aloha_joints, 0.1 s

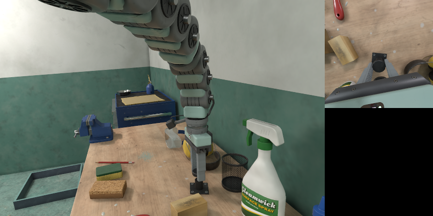R joints -3 26 -28 -5 -13 -21 -124, 500 421 59, 0 0 -100, -16 99 0, 41. Torso joints 495. Base. Camera 379 -201 434, 3 97 -23, 100 -5 -7
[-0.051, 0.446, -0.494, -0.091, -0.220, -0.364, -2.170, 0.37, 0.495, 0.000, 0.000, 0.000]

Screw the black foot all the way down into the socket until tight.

[-0.046, 0.432, -0.490, -0.079, -0.254, -0.372, -1.672, 0.28, 0.498, 0.000, 0.000, 0.000]
